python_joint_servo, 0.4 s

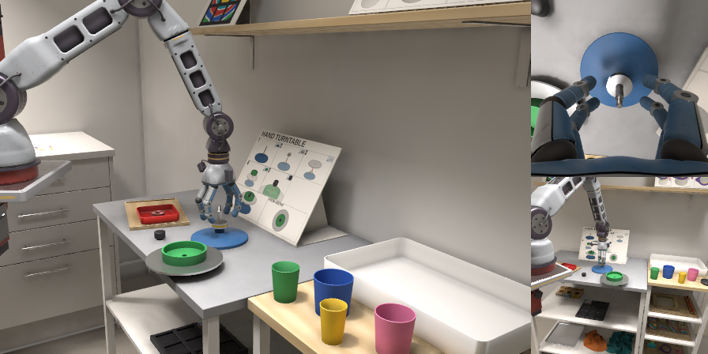R joints -12 50 106 0 24 -30, 722 111 78, 0 0 -100, 75 67 0, 64, tips 19 -40 147, 18 40 147, -18 39 146, -18 -40 147. Torso joints 551. Base. Camera 779 -1285 523, 5 97 -24, 100 -5 1
arm.servo_j([-0.205, 0.869, 1.848, 0.002, 0.422, -0.524])
arm.gripper.move(0.064)
arm.move_thumb(0.019, -0.040, 0.147)
arm.move_index(0.018, 0.040, 0.147)
arm.move_middle(-0.018, 0.039, 0.146)
arm.move_ring(-0.018, -0.040, 0.147)
torso.move(0.551)
base.move(0.000, 0.000, 0.000)

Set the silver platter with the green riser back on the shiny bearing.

arm.servo_j([-0.051, 0.726, 1.905, 0.190, 0.635, -0.701])
arm.gripper.move(0.099)
arm.move_thumb(0.018, -0.058, 0.147)
arm.move_index(0.018, 0.058, 0.147)
arm.move_middle(-0.018, 0.059, 0.147)
arm.move_ring(-0.018, -0.059, 0.147)
